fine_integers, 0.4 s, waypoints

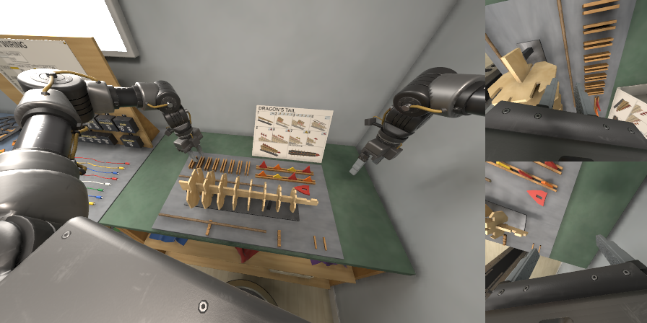R 640 -260 284, 0 0 -100, 71 -70 0, 110. L 537 394 203, 4 -19 -98, 98 -18 7, 32. Base. Camera 124 27 728, 63 23 -74, 34 -94 0
63983,-25979,28449,-28992,-12076,-42,11000,53668,39397,20297,22845,18904,-1444,3238,0,0,0

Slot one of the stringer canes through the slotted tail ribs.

64028,-25923,28471,-28994,-12080,-33,11000,53902,42776,11137,19735,21770,-2175,3238,-4,-1,-5
